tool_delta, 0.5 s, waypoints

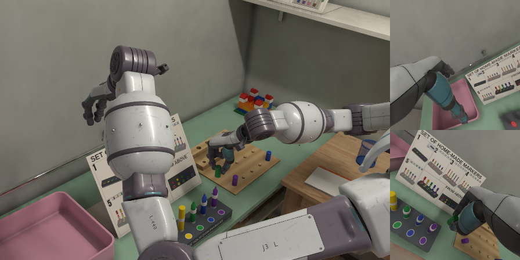R 133 862 1111, -1 100 0, -77 -1 64, 6, tips 21 41 153, 23 77 155, 9 56 78. L -192 585 908, 0 100 0, 77 0 -64, 119, tips 22 14 152, 30 -130 154, 6 -130 154. Base. Camera 1050, 3 54 84, 100 -6 0

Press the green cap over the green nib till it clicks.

R627492481500501487494t501508498i501492498m500499501 L500500500500500500500 B500500500
